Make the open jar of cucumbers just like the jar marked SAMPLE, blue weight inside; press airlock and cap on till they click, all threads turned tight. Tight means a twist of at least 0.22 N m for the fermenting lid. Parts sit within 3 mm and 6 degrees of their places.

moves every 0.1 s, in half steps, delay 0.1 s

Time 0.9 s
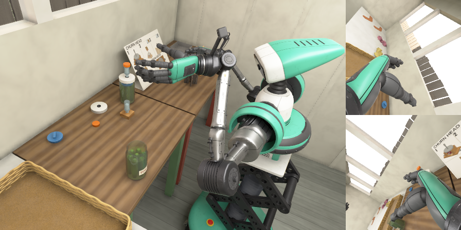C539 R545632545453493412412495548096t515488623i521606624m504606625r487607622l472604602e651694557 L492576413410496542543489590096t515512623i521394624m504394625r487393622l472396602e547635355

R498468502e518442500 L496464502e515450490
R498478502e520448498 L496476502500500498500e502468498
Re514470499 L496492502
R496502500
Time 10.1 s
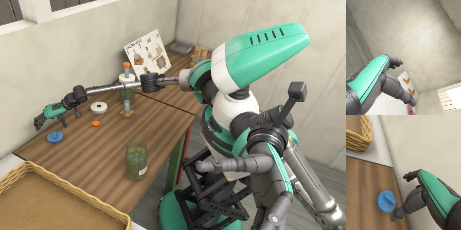C539 R379702460475597504411479460096t515488623i524605624m506606625r490540566l479539560e488658506 L526570296412497453453488588096t515512623i521394624m504394625r487393622l472396602e609626307

R511512508489516481500e497494496
R507504503e498496498
R502502500498502498500
hold
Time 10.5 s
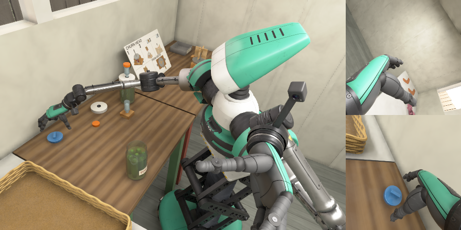C539 R382704461486599499405487470096t515488623i524605624m506606625r490540566l479539560e488656506 L526570296412497453453488588096t515512623i521394624m504394625r487393622l472396602e609626307

R500500500500500500500
Rt500501500i500497501m500499500
R494506499500500498500t500506501i500490501m500493500
R486516498499500494500t500512501i500485501m500488500
R483526497499498492500t500514501i500488500m500488500
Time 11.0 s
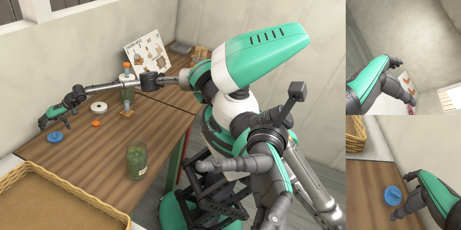C539 R381704462487599498405487471096t515489623i524602625m506605625r490540566l479539560e487656506 L526570296412497453453488588096t515512623i521394624m504394625r487393622l472396602e609626307

R485532496501498492500t500513500i500490500m500488500
R489534498t500512500i500489500m500488500
R496532499t500513500i500489500m500488500
R498522502t500513500i500489500m500488500
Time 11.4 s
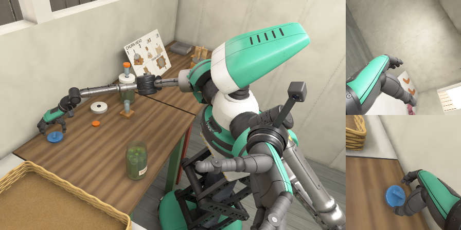C539 R379711461492600498405492469066t515506624i524586626m506589625r490540566l479539560e485656497 L526570296412497453453488588096t515512623i521394624m504394625r487393622l472396602e609625307

R500510502t500511500i500488500m500488500
Rt500510500i500487500m500488500
Rt500497500i500492500m500488500
Ri500494500m500495500
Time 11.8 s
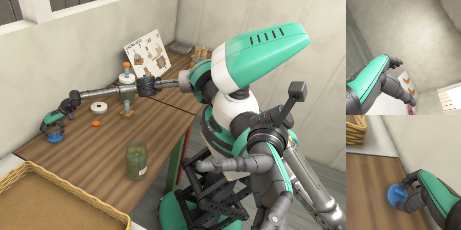C539 R378713461492600498405492469041t515518624i524573626m506575625r490540566l479539560e485657496 L526570296412497453453488588096t515512623i521394624m504394625r487393622l472396602e609625307

Rm500495500
Rt500507499i500497499m500499499
R500500500t501519497i499494498m500495498r500500497l500500498
Rt502528494i498489496m500491496l501500497
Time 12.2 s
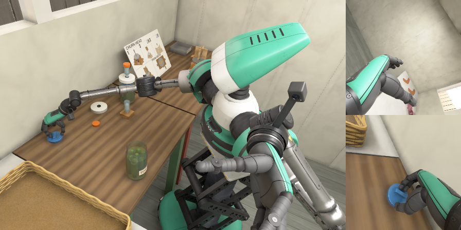C539 R378714461492600498405492470037t515514624i524565626m506567625r490540566l479539560e485657496 L526570296412497453453488588096t515512623i521394624m504394625r487393622l472396602e609626307

Rt502525493i498489496m500490496r500500497
Rt502518495i499489497m500491497r500500497l501501497
Rt501515495i499489497m500492498r500500497
Rt502515495m499492498r500500497l500500498
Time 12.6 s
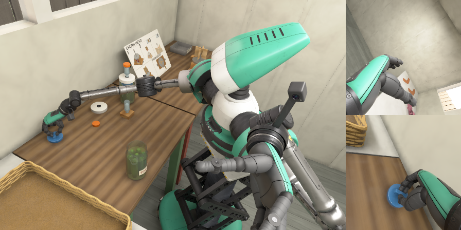C539 R378714461492600498405492470008t516536621i523558623m506559622r490540563l479539557e485657496 L526570296412497453453488588096t515512623i521394624m504394625r487393622l472396602e609626307

Rt502518493i498487496m499490497r500500497l500500498
R502490500t502519493i498487496m499489496l500500498 L497508507500502500500i500501500m500501500r500501500
R504470499500502500500i498486496r500501497l500501498 L493524519500510498500
R515450494498504502500t502522492i497486495m500489496l500501498 L480542525498516498500
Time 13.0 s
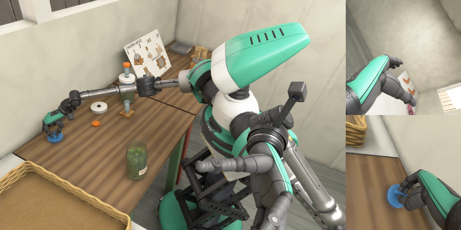C539 R379713461492600498405492470007t516535622i523557625m506558624r490540559l479540554e485657496 L526571297412497453454488588096t515512623i521395624m504394625r487393622l472396602e608626307

R540442482495508505500 L458558519497522496500i500499500
R567444473493512509500t502523491r499501499 L437568510495524497500
R586444466494518511500l500501499 L424574506495528497500t500499500
R597446462492520513500 L418576507495528497500e481588521
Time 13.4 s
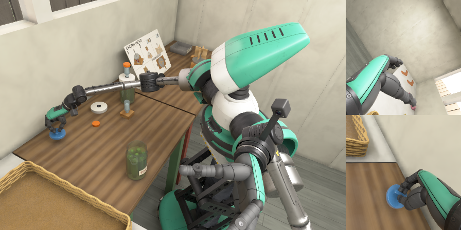C539 R385703458488599496404487475006t516535623i522556625m507557624r490541557l479541552e489657508 L518581301406498466467491594096t515512623i521394624m504395625r487394622l472396602e597644306

R601446458492520513500i499486494r500501499 L419580511497530496500e494578525
R603448457492520513500 L422582520497530494500
R603450457492520511500 L426586532495532495500
R601450458493520509500e511496517 L430584541495532495500
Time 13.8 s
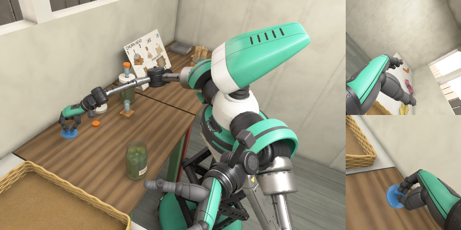C539 R405692450476597493404476490006t516535623i524555625m507557625r490542556l478542551e496657521 L501597304401501486486494599096t515511623i521395624m504395625r487394622l472396602e594661310

R601450458495522505500e500498502 L435584551497532496500
R600452456496522503500e490502485 L440580556497532496500
R602456455498520498500t503523490m499489494r500501500 L447580563495532495500
R602456455499520496500 L452580568495530495500e515524518
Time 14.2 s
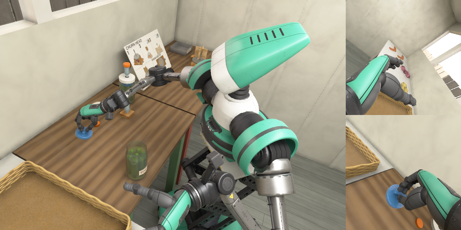C539 R425682442470595492405470506006t516535623i525555625m507557625r490542556l478542551e497658523 L487615314400504509509498600096t515511623i521395624m504395625r487394622l472396602e595671316

R602456455501522494500 L457578576497530494500e513520516
R596460456503520491500 L464572577497528496500e508518515
R577470463502516489500e467504434 L476556565497522496500
R558478471502512489500e463460457 L485544549497516496500
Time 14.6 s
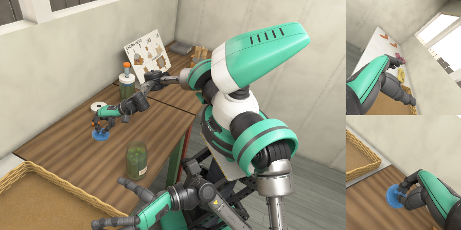C539 R446674434471596496406473519006t516535623i525555625m507557625r490543556l478542551e492660513 L478630330404507529529500596096t515511623i521395624m504395625r487394622l472396602e597676320

R549480474502510489500e454400481 L490534540498514498500
R547480478502510489500e457368485 L490532540498514498500
R555480477502512488500e465358473 L491538548498516498500
R566476471502514486500e476358451 L491548560497518496500
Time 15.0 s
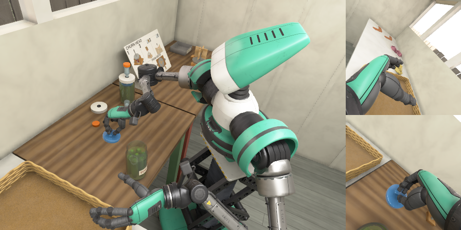C539 R457670429477597499406478526006t516535623i525555625m507557625r490543556l478542551e484645507 L475639339408510538539501592096t515511623i521395624m504395625r487394622l472396602e598678322

R576472468504516485500t504524490e486368435 L493556570497520496500
R585472464503518483500e496384424 L498560577497524496500
R585480464503520483500e502404421 L504566587497526496500
R564496472504514487500e506432438 L510572591497528494500
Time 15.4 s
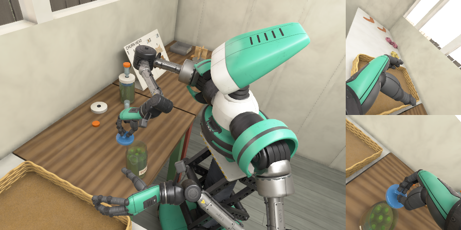C539 R470667424484599501407485534006t517535623i525555625m507557625r490543556l478542551e481619495 L473648351413512549549502587096t515511623i521395624m504395625r487394622l472396602e599681325

R538508484503508491500e508460458 L516572591495526495500
R515510494501504494500e503484483 L524572587495526497500
Re503492493 L530568586497528496500
R502500500 L540572585497528494500
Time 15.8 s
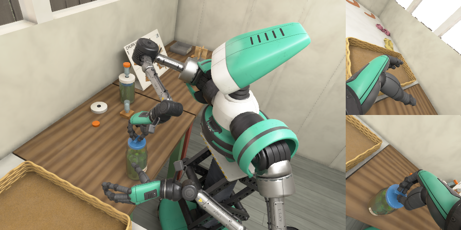C539 R482667419491600504410490542006t517535623i525555625m507557624r490543556l478542551e483610486 L476663370424516563564502577096t515511623i521395624m504395625r487394622l472396602e603684328

L545568580495526497500
L552572575495526497500
L550574571497528494500
L539574567497528494500
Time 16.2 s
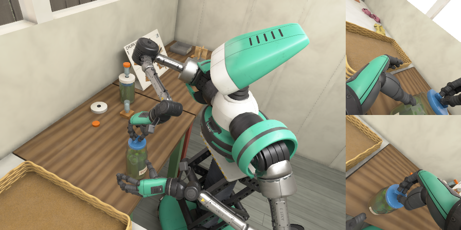C539 R483667419492600504410491542006t517535623i525555625m507557624r490543556l478542551e483609486 L485679389439520577579502562096t515511623i521395624m504395625r487394622l472396602e609685331

L522572559497526496500
L505558544497520496500
L494542529497516496500
L492522513
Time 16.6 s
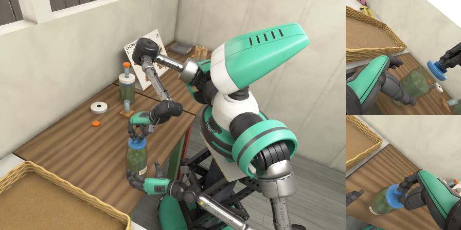C539 R483667419492600504410492542006t517535623i525555625m507557624r490543556l478542551e483609486 L491692401453523585588501548096t515511623i521395624m504395625r487394622l472396602e608685331

hold
hold
hold
hold
R500508498502506500500e500494490
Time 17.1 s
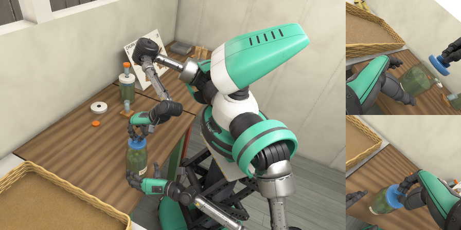C539 R483667419492600504410491542006t517535623i525555625m507557624r490543556l478542551e483609486 L490696404458524587590500544096t515511623i521395624m504395625r487394622l472396602e605685329

R500516498504510501500e501492480
R500526498502508502500e503488481
R500532500t504524490i495486494e506486485
R500538500500502500500e508478485
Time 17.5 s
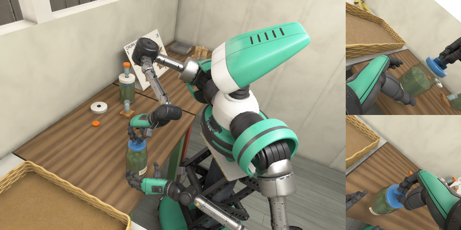C539 R482670419492600506412490546006t517535623i525555625m507557624r490543556l478542551e483608483 L490696404458524587590500544096t515511623i521395624m504395625r487394622l472396602e605685329

R500542500e507482481
R500542500e507486479
R502538500t502518493i500488496m499494497e502496486
R502522500t500506498i500496499m500498499
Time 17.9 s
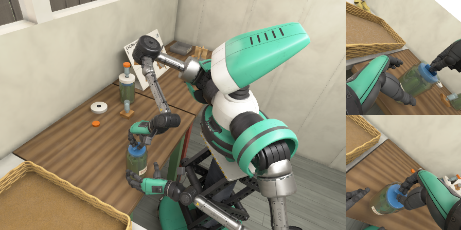C539 R482679419492600506412490547006t519535623i521557625m507555623r490543556l478542551e484605479 L490696404458524587590500544096t515511623i521395624m504395625r487394622l472396602e605685329

R502510500t499500500i499500500m500501500
Rt499499500i499501500m500502500
Rt499498500i499502500m500502500
R500500502t500498500i500502500m500503500
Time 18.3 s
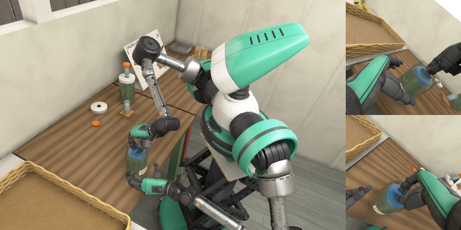C539 R482682419492600506412490547009t519533623i521558626m507557624r490543556l478542551e484605478 L490696404458524587590500544096t515511623i521395624m504395625r487394622l472396602e605685329

Ri500502499
R500496500 L498502502
R500476498e510476500 L494510515
R498454502t498500500i501502500m500502500r500500503l500500503e521452507 L487520530
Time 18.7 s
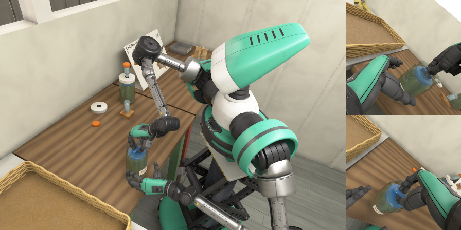C539 R483682419492600506412490547013t519531623i521560625m507559624r490543556l478542551e484605478 L490696404458524587590500544096t515511623i521395624m504395625r487394622l472396602e605685329

R479444520499502504500t497500501m500503501r500498506l500499504e523450533 L481520544
R456446541497504509500t497496501i502505500m500506501r500499504l501498506 L478516550
R433456563496508513500t498491501i501510500m499511501r500498506l500499503 L478514550e471532535
R421464575496508515500t499486500i501515500m499515500 L480510542t500493501i500502501m500503500r500503500l500502501
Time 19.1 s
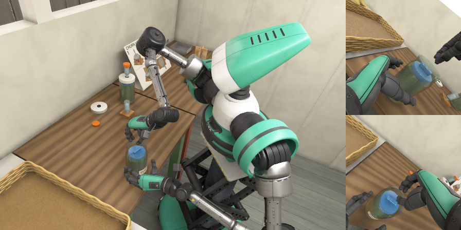C539 R478672422489599505413488548017t516530624i523563625m507562625r490542561l478541555e488597485 L487700411458524587590500544096t515511623i521395624m504395625r487394622l472396602e601691336

R417472578497508517500t499483500i500517500m500517500r500498503l500500502 L490506524t500490501i500508501m500508500r500508500l500506503
R417474578497508517500t500481500i500518500m500518500r500500502 Li500511501m500512500r500512500l500508504
R417478580499510516500t500481500i500518500m500518500e525508579 Lt500494500i500498499m500505500r500505500
R418482584499510516500t500481500i500517500m500518500e528512575 Lt500491501i500503501m500502500r500501500
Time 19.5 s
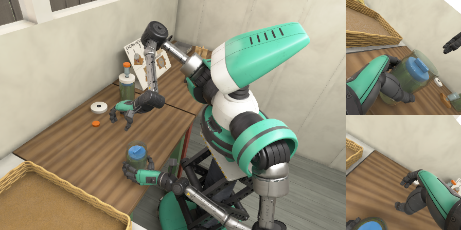C539 R461665437479598503417481553054t515513625i523582625m507582625r490540565l478540558e491598504 L484702417457524587590500544089t515504624i521400625m504400625r488401622l472401605e598694340

R423490587498510514500t500482498i500516499m500518500l500499501e528520575 Lt501473501i500511503m500505501r500503501
R428498592498508512500i500511499 Lt502459498i499523504m500511501r500506501
R432510596498508511500t500494499e527556579 Lt502455496i499524503m500514501r500507501
R437522599497510509500i500502500l501500501e524580575 Lt502455495i499525502m500514500
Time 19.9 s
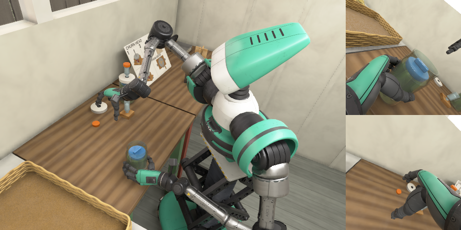C539 R445662455471596503423475559096t515491623i524603625m506604625r490541566l478539559e497602519 L484702417458524587590500544087t515501624i521399625m504400625r487401622l472404606e598694340

R443532600499510504500e530582572
R451540603498510502500e536574563 Li500523502
R459548602500510500500e537568553
R465554601500510500500
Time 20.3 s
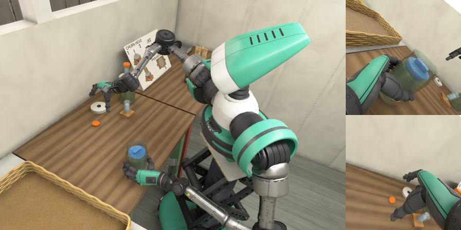C539 R433668475468595503428474564096t515489623i524605625m506605625r490541566l479539560e503617534 L484702417458524587590500543085t515501625i521401625m504400626r487401622l472404606e597694340

R471560600500510498500
R475562599499510496500
R477566597499508494500
R477568597501508494500
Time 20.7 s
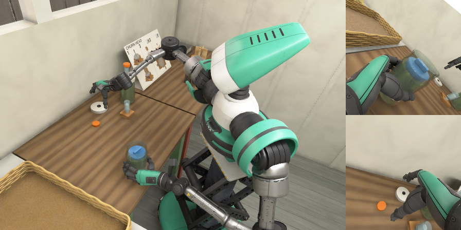C539 R426680495471596505432476569096t515489623i524605625m506605625r490541566l479539560e510627542 L484702417458524587590500543085t515501625i521401625m504400626r487401622l472404606e597694340

R479568596501508494500
R478568595499508494500
R479570586498508490500
R481572574498508486500
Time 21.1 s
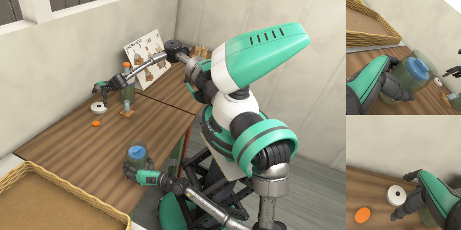C539 R421694515476597506434479572096t515489623i524605625m506605625r490541566l479539560e515631545 L484702417458524587590500543085t515501625i521401625m504400626r487401622l472404606e597694340

R485560547496504486500
R489546522496502488500
R495524505
R498508500500500498500
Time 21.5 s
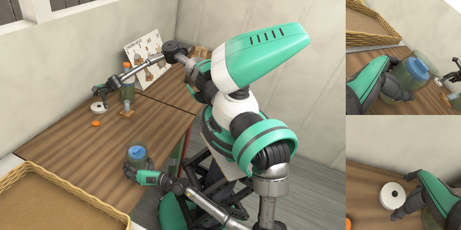C539 R418707526486599505435487575096t515489623i524605625m506605625r490541566l479539560e512632543 L484702417458524587590500543085t515501625i521401625m504400626r487401622l472404606e597694340

hold
hold
R494508501497500492500
R486518502496500485500
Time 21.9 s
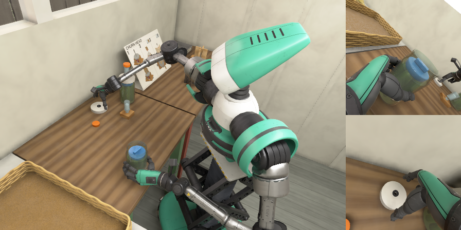C539 R418708526487599505435488575096t515489623i524605625m506605625r490541566l479539560e511632543 L484702417458524587590500543085t515501625i521401625m504400626r487401622l472404606e597694340

R482526503493500481500
R482532503493500483500t500501500i500499500m500499500
R490534504496500488500t500505502i500497501m500496501l500500499
R496534501t500501500i500499500m500499500l500500499
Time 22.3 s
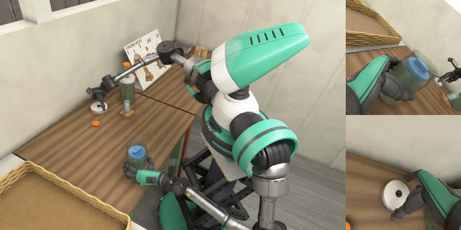C539 R415713526498600501434498575096t515489623i524604625m506605625r490541566l479539560e505631538 L484702417458524587590500543085t515501625i521401625m504400625r487401622l472404606e597694340

R500522502l500499500
Rl500500501
hold
hold
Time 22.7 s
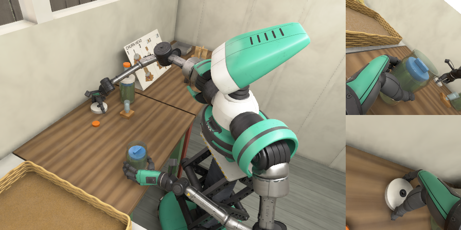C539 R415718526500600500434500575096t515490623i524603625m506604625r490541566l479539560e503632536 L484702417458524587590500543085t515501625i521401625m504400625r487401622l472404606e597694340

Rt500504501i500495501m500497500
Rt500506501i500493501m500495500
Rt500506501m500495500l500500499
Rt500500501i500499500m500495500
Rt500499501m500499500 Li499522502m501514500r501507501
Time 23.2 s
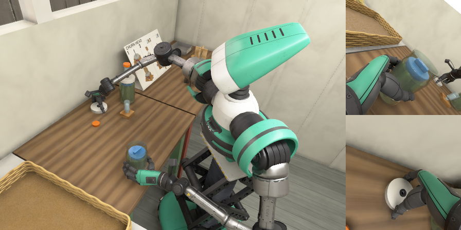C539 R415717526500600500434500575092t515493624i524599625m506600625r490541566l479539560e503632536 L484702417458524587590500543085t515501625i521401625m504400625r487401622l472404606e597694340

Rt500510503i500494501m500495500r500500499
Rt501522504i499488502m500490501r500500497l501500497
Rt501531503i499484502m500485500
R500496498r500500497
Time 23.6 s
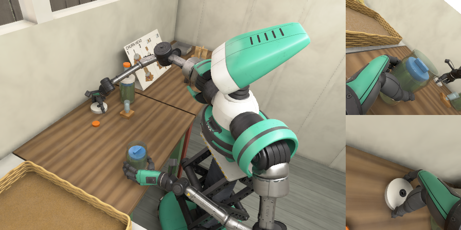C539 R415718526500600500434500575088t515495625i524597626m506598625r490541565l479539559e503632536 L484702417458524587590500543085t515501625i521401625m504400626r488401622l472404606e597694340

R500478498r500500497l501500498
R501456492500496502500i499484501m500486499l501500498
R507442468501486506500r500500497l500500498
R516442445504472510500r500500497l500500498
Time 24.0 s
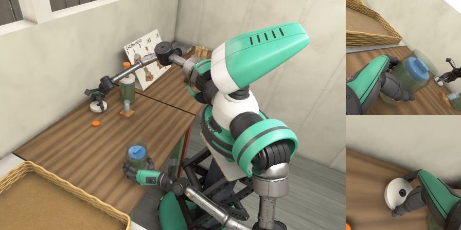C539 R415713526500600500434499575086t515497625i524597626m506597625r490540561l479539555e505632538 L484702417458524587590500543085t515501625i521401625m504400626r488401622l472404606e597694340

R521444428506464511500
R522452422506462511500r500501497l500501498
R522456420504462512500
R520456422504462514500
